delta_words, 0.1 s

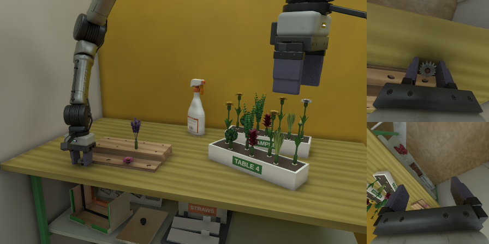R 187 67 464, 0 100 0, -63 0 -78, 94. L -369 435 964, 0 100 0, -95 0 30, 39. Base. Camera 454, 0 28 96, 100 -1 0

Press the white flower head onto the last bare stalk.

L right 0 close 2 B500500500
